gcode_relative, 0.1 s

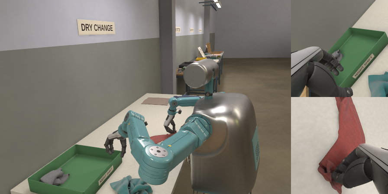R 444 -356 841, -35 -28 -89, 70 56 -45, 0, tips 11 45 123, 20 46 124, 5 55 127. L 418 337 1021, 8 0 -100, -100 0 -8, 43, tips 15 -18 124, 21 -75 125, 4 -76 126. Base. Camera -203 1063 1539, 51 -82 -26, -86 -51 -5

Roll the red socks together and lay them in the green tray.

T1 G91 G1 X3.6 Y2.4 Z-0.4 A-2.3 B3.0 C0.0 S0.0
T2 G91 G1 X0.0 Y0.0 Z0.0 A0.0 B0.0 C0.0 S42.9
